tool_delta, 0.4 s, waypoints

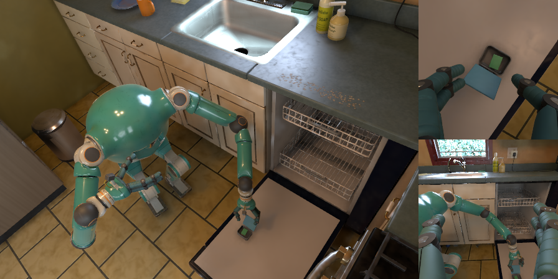R -346 803 570, 67 7 74, 74 -3 -67, 126, tips 0 -75 146, 12 74 147, -12 74 147. L -17 1426 630, -4 94 -34, -97 5 23, 69, tips 0 44 146, 12 -42 147, -12 -43 147. Camera 1729, -11 77 63, 99 15 0

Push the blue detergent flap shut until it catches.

R500500499500500500500 L482492496507495468501t500500500i500500500m500499500
